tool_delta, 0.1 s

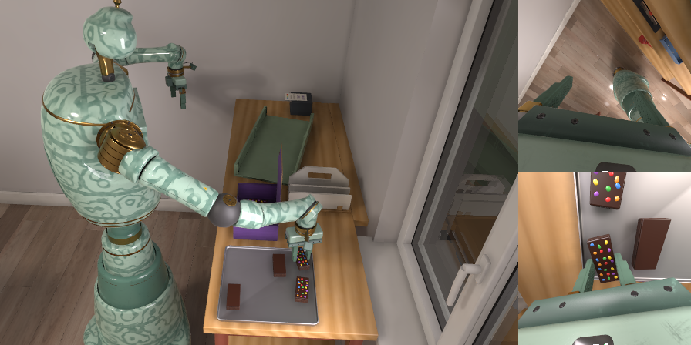R 183 1097 1029, 0 100 0, -97 0 -24, 36. L -316 910 1748, 0 100 0, 48 0 -88, 110. Base. Camera 1129, 2 59 81, 100 -4 0

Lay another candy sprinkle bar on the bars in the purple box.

R501507465500500497497 L500500500500500500500 B500500500
